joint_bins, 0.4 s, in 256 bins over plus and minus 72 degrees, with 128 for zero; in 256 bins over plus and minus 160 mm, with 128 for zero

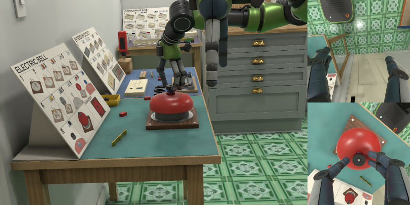R joints -4 -1 97 -34 -74 -121, 498 -249 947, -1 0 -100, -62 79 0, 44, tips 0 -31 146, 12 30 146, -12 30 146. L joints 0 -4 128 -43 -110 -120, 410 290 1115, 0 0 -100, 17 98 0, 126, tips 0 75 145, 12 -74 147, -12 -74 147. Torso joints 809. Base. Camera 479 930 1255, 6 -95 -30, -100 -5 -6

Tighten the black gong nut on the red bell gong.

128 128 128 128 128 128 90 128 128 128 128 128 128 128 128 128 128 128 128 128 128 128 255 128 128 128 128 128 128 128 128 128 128 128 128 128
